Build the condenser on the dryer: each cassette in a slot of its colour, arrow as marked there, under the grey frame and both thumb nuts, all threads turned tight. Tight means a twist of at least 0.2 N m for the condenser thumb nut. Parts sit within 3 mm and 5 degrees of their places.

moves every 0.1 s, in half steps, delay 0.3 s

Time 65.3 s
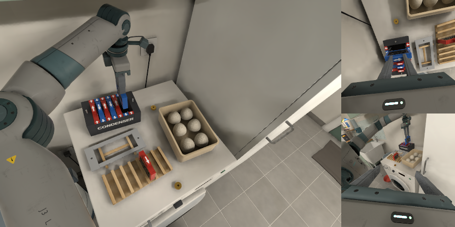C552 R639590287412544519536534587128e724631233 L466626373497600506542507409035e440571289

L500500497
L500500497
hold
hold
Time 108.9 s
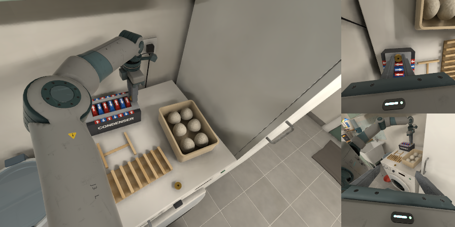C552 R639590286412544519536534587128e724631233 L477649381500600500544500410026e455569299

L498498499500650500500
L498498499501652498500e502516507
L498498499501652498500
L498498499501652498500
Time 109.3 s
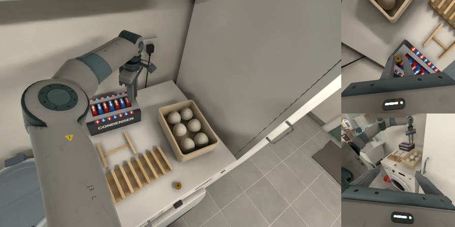C552 R639590286412544519536534587128e724631233 L477649380500600500465500406026e454571299

L498498499501652498500e502514504
L498498499501650498500
L500498500501650498500
L500498500501650498500e502516504
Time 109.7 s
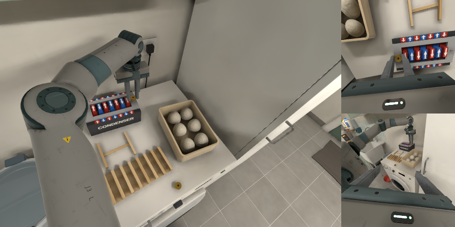C552 R639590286412544519536534587128e724631233 L477649380500600499404500473026e453574299

L500498500501652498500
L500498500501652498500e502512504
L500498500501652498500
L500498500500652497500e503512503
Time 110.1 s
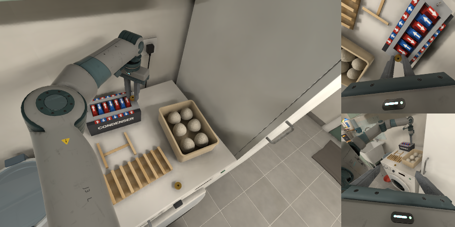C552 R639590286412544519536534587128e724631233 L477649380500600499410500543026e453576299

L501498498500652497500
L501498498500650497500e503510503
L501498498500650497500
L501498498498650499500
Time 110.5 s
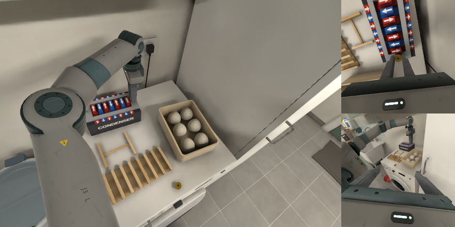C552 R639590286412544519536534587128e724631233 L476649380500600500482500598026e452578299

L501498498500652500500e506510505
L501498498500652500500
L500498497500652500500
L500498497500648500500e505508504
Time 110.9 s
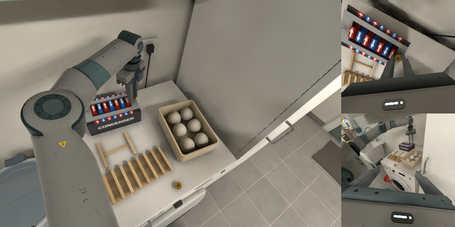C552 R639590286412544519536534587128e724631233 L477649381500600500551500586026e452579299

L500498497500630500500
L500498497500604500500
L500498497500566500500
hold
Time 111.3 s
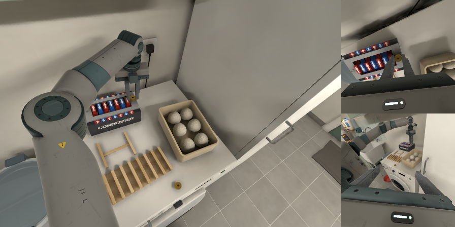C552 R639590287412544519536534587128e724631233 L477649381500600500598500521026e452580299

L500498497500514500500
hold
hold
hold
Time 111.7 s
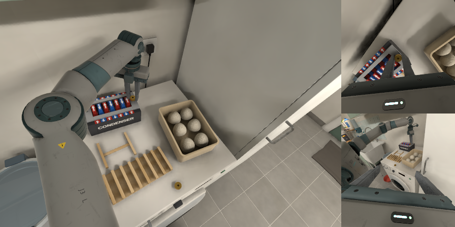C552 R639590286412544519536534587128e724631233 L477649381500600500599500485026e451581299

L500498497500500500510
L500498497500500500508
hold
hold
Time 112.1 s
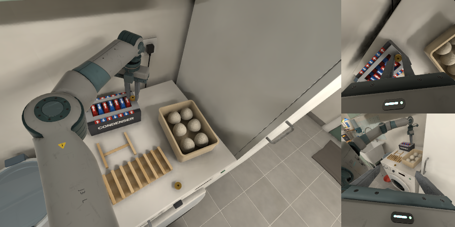C552 R639590286412544519536534587128e724631233 L477649381500600500599500483036e452581299

L497498497500496500500
L497498497500476500500
L498498496500450500500e506496502
L500498497500414500500
L500498497500384500500
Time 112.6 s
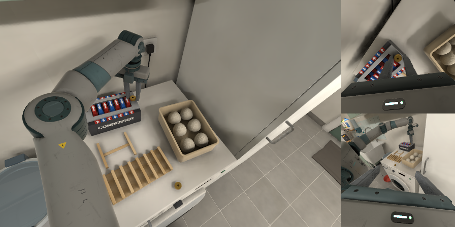C552 R639590286412544519536534587128e724631233 L477649381500600500599500484034e452581299

L500498497500364500500e509492505
L500498497500354500500
L498498499500350500500
L498498499500348500500e506494499
